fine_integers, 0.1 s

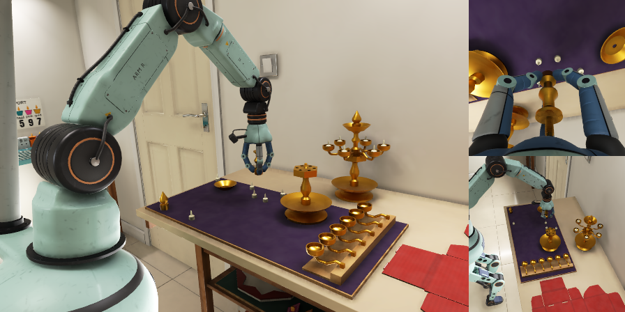R 518 -28 117, 0 0 -100, 78 62 1, 19, tips 0 -16 145, 17 9 146, -15 9 146. Base. Camera -299 -571 418, 76 60 -25, 60 -79 -6
51826,-2809,11704,13686,28249,69,1939,0,-1633,14547,1709,923,14590,-1483,898,14582,0,0,0

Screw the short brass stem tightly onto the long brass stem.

51110,-6471,14266,7225,30527,3,1796,0,1037,12872,-1701,-966,11889,1805,-1095,11797,-22,-8,0
